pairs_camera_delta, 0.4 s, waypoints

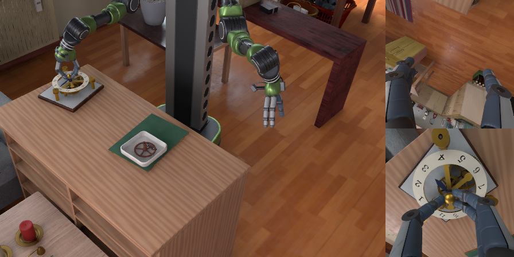R -566 -245 1992, -4 74 67, 91 -25 32, 12, tips 0 -16 144, 12 13 146, -12 12 145. L 303 -39 1585, 11 96 25, 47 -28 84, 126, tips 0 75 145, 12 -74 147, -12 -74 147. Base. Camera 2073, 4 -74 -67

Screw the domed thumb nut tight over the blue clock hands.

R: position x=+0 y=-2 z=+0 rotation rx=-2.5 ry=+42.1 rz=+38.9 grip=-12 thumb thumb_x=+0 thumb_y=+15 thumb_z=-6 index index_x=+0 index_y=-10 index_z=-4 middle middle_x=+0 middle_y=-9 middle_z=-4 | L: position x=+0 y=+0 z=+0 rotation rx=+0.0 ry=+0.0 rz=+0.1 | base forward=+0 left=+0 turn_left=+0.0
